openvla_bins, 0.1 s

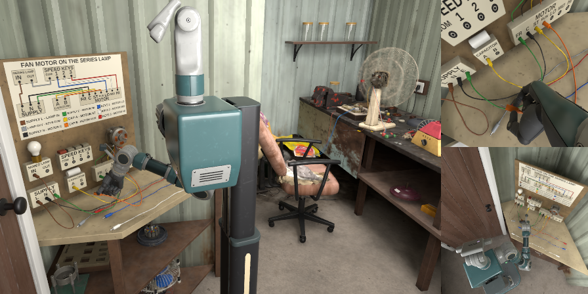R -500 202 1279, -55 80 -25, -14 21 97, 1, tips 18 35 106, 19 57 108, 7 45 64, -10 42 56, -22 42 51. Base. Camera 1520, 0 -94 -35

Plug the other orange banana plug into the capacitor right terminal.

122 126 139 115 143 132 0 128 128 128 128 128 128 128 128 128 128 128 128 128 128 128 128 128 128
